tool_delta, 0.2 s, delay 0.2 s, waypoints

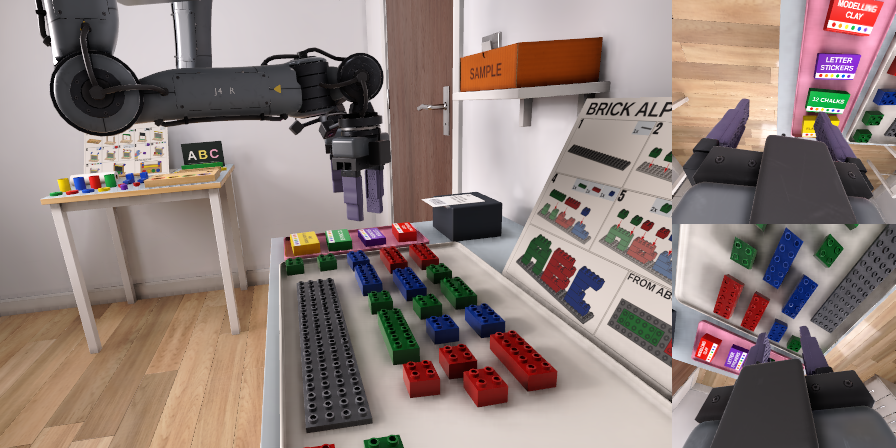R 36 178 687, 0 100 0, -65 0 -76, 44. L -6 181 961, 0 100 0, 0 0 -100, 94. Base. Camera 1062, -2 28 96, 100 7 0

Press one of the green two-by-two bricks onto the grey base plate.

R458506533500500531500 L500500500 B500500500
